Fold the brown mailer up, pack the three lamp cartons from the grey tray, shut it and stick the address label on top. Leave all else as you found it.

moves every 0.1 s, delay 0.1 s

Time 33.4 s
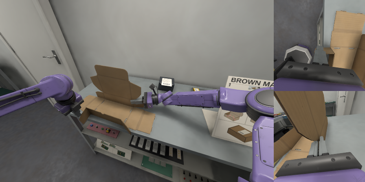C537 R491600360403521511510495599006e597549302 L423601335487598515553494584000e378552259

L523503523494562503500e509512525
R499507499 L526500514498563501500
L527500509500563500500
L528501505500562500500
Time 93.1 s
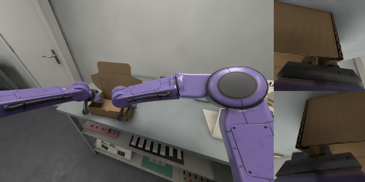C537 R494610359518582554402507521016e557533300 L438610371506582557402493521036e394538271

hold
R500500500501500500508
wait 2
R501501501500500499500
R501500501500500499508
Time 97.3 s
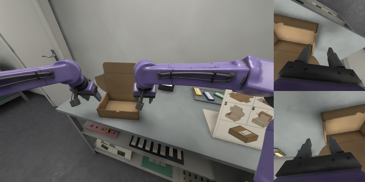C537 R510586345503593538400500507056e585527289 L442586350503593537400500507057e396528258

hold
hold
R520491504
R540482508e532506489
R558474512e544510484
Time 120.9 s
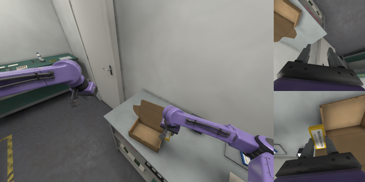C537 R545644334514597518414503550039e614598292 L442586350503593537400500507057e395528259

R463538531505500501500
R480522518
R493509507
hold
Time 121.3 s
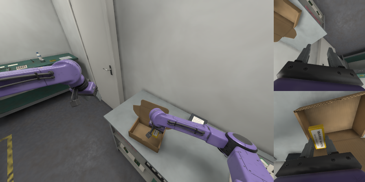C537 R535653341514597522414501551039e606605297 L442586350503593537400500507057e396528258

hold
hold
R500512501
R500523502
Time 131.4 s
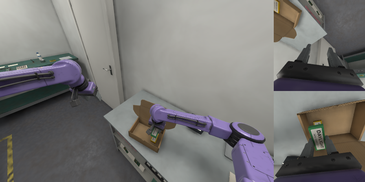C537 R531652342508599512412502548039e607592301 L442586350503593537400500507057e395528259

R475505522
hold
R499500503
hold
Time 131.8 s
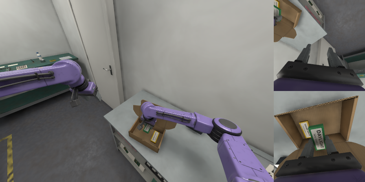C537 R522654350509599515413501550039e595595308 L442586350503593537400500507057e396528259

hold
R500511501
R500523501
R501532501e498515497
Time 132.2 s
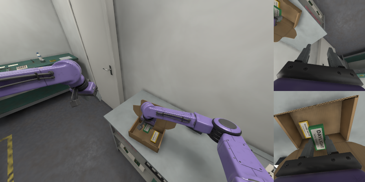C537 R522655350509599515413500550039e594595308 L442586350503593537400500507057e395528259

R502535501e498518496
R502536501e498519495
R501535501e496518496
R501529501
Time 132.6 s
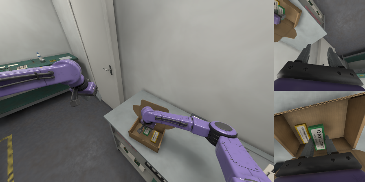C537 R522668350509599514413501550039e593601307 L442586350503593537400500507057e395528259

R500522501
R500517500
R500514500
R501513500
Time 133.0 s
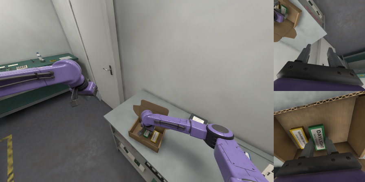C537 R522674351509599515413500550039e592603306 L442586350503593537400500507057e395528259

R501512500
hold
R500505500500500500513
hold
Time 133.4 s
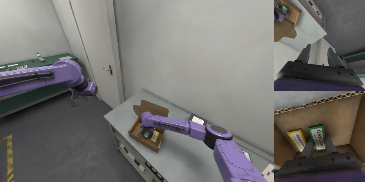C537 R522677351509599515413500550040e591605306 L442586350503593537400500507057e395528259

hold
hold
R500497500
R500484499e503496500
R499468499e505489502
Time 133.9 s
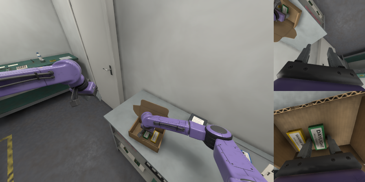C537 R522677351509599515413500550052e591605306 L442586350503593537400500507057e395528259

R499456498e507483503
R502452495e510480502
R517456481499498502500
R536462466498497505500
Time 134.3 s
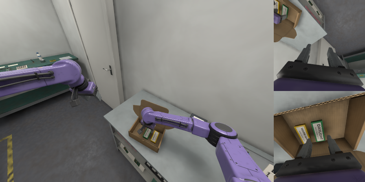C537 R523664350508599515413500550052e594601307 L442586350503593537400500507057e395528259

R553467455496496507500
R563470451496495508500e570479444
R569474453495495508500e568479432
R572478456495495508500
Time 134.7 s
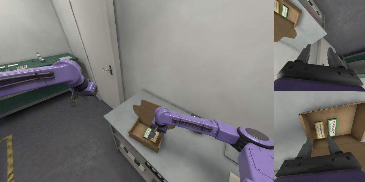C537 R538653337500599512411495546052e611594296 L442586350503593537400500507057e395528259

R575481463495495507500
R578484468495496507500
R582487474496496506500
R584490479496496506503
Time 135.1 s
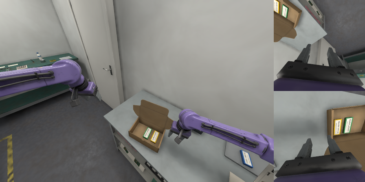C537 R563647326491599508410489541052e630585271 L442586350503593537400500507057e395528259

R586494484497497505500
R587497489498498504500e504478439
R588499493499499503500e500482452
R588501496499499502500e498486465
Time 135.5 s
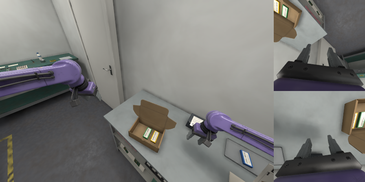C537 R590645321485599505409485539055e635576247 L442586350503593537400500507057e395528259

R588503498500500500500
R588505499
R589506500502502497500
R589507499503503495500
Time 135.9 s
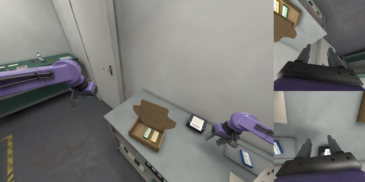C537 R618646321484599505409484538055e634573237 L442586350503593537400500507057e395528259

R590508497505504493500
R589509493506505491500
R588508487507506489500
R586506478508508486500
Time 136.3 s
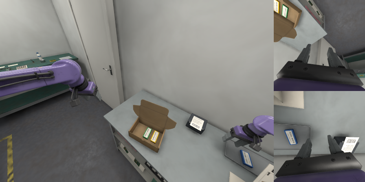C537 R646649320491599510410488541055e634573235 L442586350503593537400500507057e395528259

R580502464509509484500
R569498454510509483500
R547496461508507487500
hold
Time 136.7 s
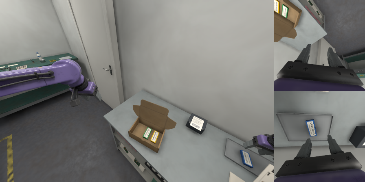C537 R671649310508598520413497549055e632572227 L442586350503593537400500507057e395528258

R509498491
hold
hold
hold
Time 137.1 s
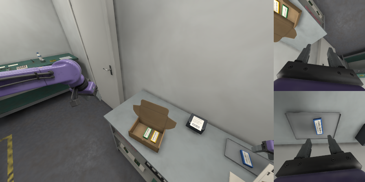C537 R675649306513597522414500551055e631572222 L442586350503593537400500507057e395528259

R501514501498501501500
R502527503496501502500
R503539506494501504500
R504544507493501504500
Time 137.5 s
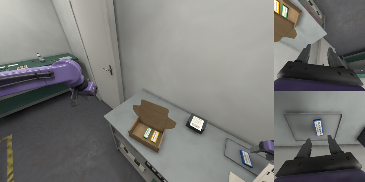C537 R676654307512597520414500551055e632572225 L442586350503593537400500507057e395528259

R504545507493501504500
R504544506494501503500
R503543505495501503500
R502541504
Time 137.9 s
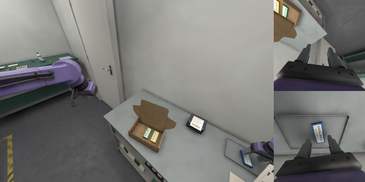C537 R677668309508599512415500552055e634576235 L442586350503593537400500507057e395528258

R501530503
R501517501499500500481
hold
hold
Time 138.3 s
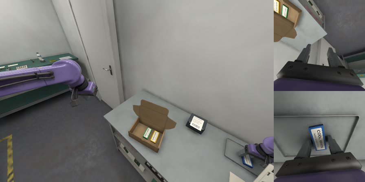C537 R677677309506599510415500553041e635579243 L442586350503593537400500507057e395528258

hold
R500498500
R500486501500500500496
R496472502
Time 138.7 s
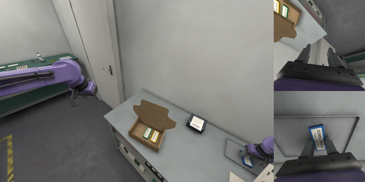C537 R677677309506599510415500553039e635579243 L442586350503593537400500507057e395528259

R476465511499500500500
R453466520497501499500
R434469526495500499500
R424472526494500499500
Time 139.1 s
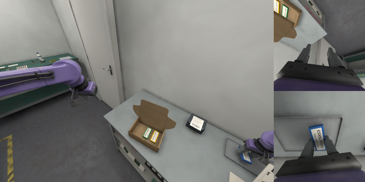C537 R666666315507599508415502553039e635576239 L442586350503593537400500507057e395528259

R419474522494500500500
R417476517494500500500
R415477511495500500500
R413479506495500500500
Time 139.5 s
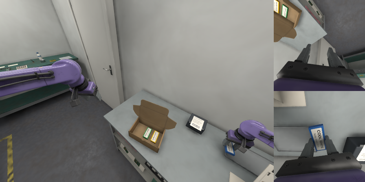C537 R644659320508600503415505553039e635576239 L442586350503593537400500507057e395528258

R412481502496500500500
R412483500496500500500
R411485498
R410488497
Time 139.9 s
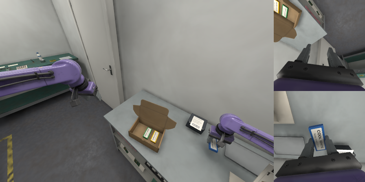C537 R616653321508600498415508553039e635576243 L442586350503593537400500507057e395528259

R410490497498499501500
R410492499499499501500
R410494502500499501500
R411497506501499500500
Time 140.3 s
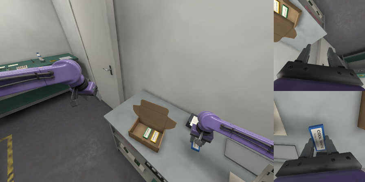C537 R588649320508600497415509552039e634579254 L442586350503593537400500507057e395528259

R412499512502499501500e474524571
R412500518504499501500
R414502525504499501500
R416503531505499501500
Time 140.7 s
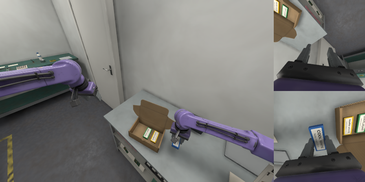C537 R560649324508600499414508551039e628586276 L442586350503593537400500507057e395528259

R419504538505499501500e443517565
R422506544506499501500e437516558
R425507550506499502500e434515550
R429507555506499502500e431512543
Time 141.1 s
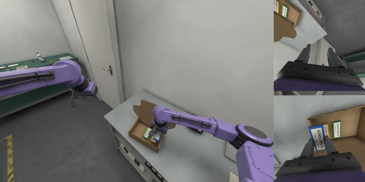C537 R534651335508600503414505551039e610592298 L442586350503593537400500507057e395528259

R433507560506499502500e430512535
R439507560505499501500e431508528
R457506544504499501500e449508517
R477503525e472504508
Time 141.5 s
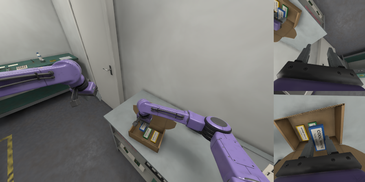C537 R513653353507599508413502550039e587596311 L442586350503593537400500507057e395528259

R492501510
hold
hold
hold
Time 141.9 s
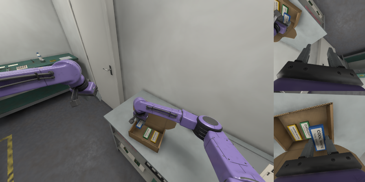C537 R509654357506599510413500550039e580597313 L442586350503593537400500507057e395528259

R500512501
R500523500
R500532499
R499535498e496518496
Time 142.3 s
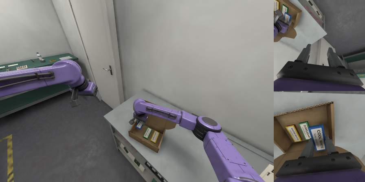C537 R509658357506599510413500550039e580598313 L442586350503593537400500507057e395528259

R499536498501499500500e496519495
R499536498e495519495
R499529499e496514496
R500522499e497510497
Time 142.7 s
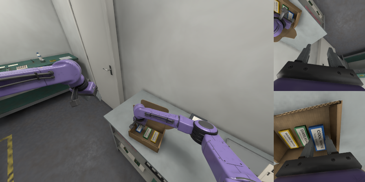C537 R508669357506599510413500549039e578603311 L442586350503593537400500507057e395528259

R500516499e498508497
R500513500
R500513500
R500512500
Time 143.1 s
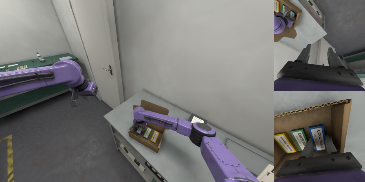C537 R508675357506599511413500549039e577606310 L442586350503593537400500507057e395528259

R500509500
R500505500500500500513
hold
hold
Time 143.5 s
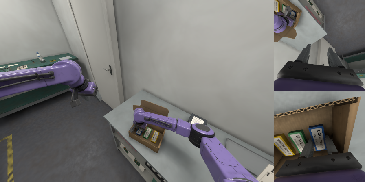C537 R508678357506599511413500549052e577608310 L442586350503593537400500507057e395528259

hold
R500497500
R500484500
R500468499e506487504
R499456499e507483505
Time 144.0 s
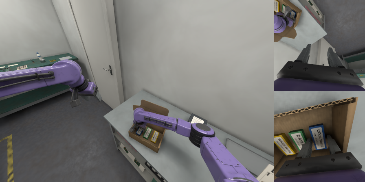C537 R508676357506599511413500549052e577607310 L442586350503593537400500507057e395528259

R499451497e508480505
R500451490e510478505
R501451482e512477504
R502452475e515477502
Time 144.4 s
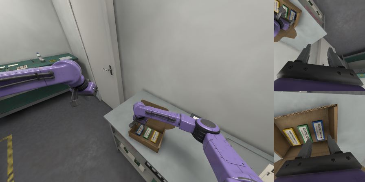C537 R508660355506599511413500549052e580601312 L442586350503593537400500507057e395528259

R502455474
R502468480
R501482488
hold
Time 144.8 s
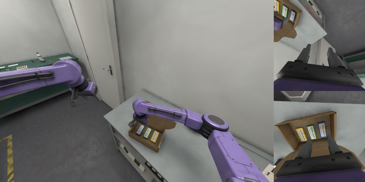C537 R509647348506599511413500549052e584594313 L442586350503593537400500507057e395528259

R500498499499500500500
hold
hold
R498488504500486500500 L496510506498512501497
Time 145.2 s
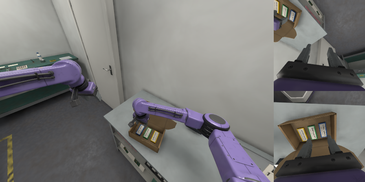C537 R509646347506599511413500549052e585592312 L442586350503593537400500507057e395528259

R496476509500472501497e499497501 L492520512497525503500
R494466513500461501500e499497501 L488530518495535504500
R493464514499457501500e498498501 L485533520495539504496
R493463514499455501500e496496502 L485534520494540504500
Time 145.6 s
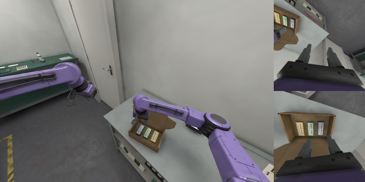C537 R508639350502599512402499522052e585592313 L440592353509594532405498533050e393533263

R492463513499455501500e493495503 L485534519494540504500
R493462513500454501500e491493504 L485534518495540504500
R492463512500454502497e490494504 L485534518495540504495
R493463513500455502500e487493505 L484534519495540504500
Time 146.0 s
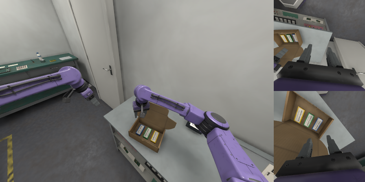C537 R505627355495599510404498472046e583590314 L435603359516597520429498570045e390543272

R492463513499455502500e484494505 L484534519495540504500
R493463514499455501500e481493505 L484533519495540504500
R494463514500454501500e479489506 L484533518495540504500
R495463514500454501500e479486505 L483533518494540504500
